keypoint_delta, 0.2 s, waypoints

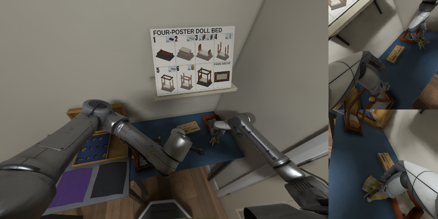R 363 689 427, 7 100 -6, -84 9 53, 0, tips 18 47 132, 25 61 135, 6 58 133, -11 46 60. L 76 551 284, 0 100 0, -13 0 -99, 32, tips 15 -27 134, 25 -75 135, 7 -75 135, -11 -43 72. Base. Head -4 45. Camera 784, 0 71 71, 100 0 0

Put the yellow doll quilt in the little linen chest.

R509499506501498494504499497t501517493i499490496m500494497r500499501 L500501500500499496501499505t500500500i500501500m500501500r500500500 B500500500
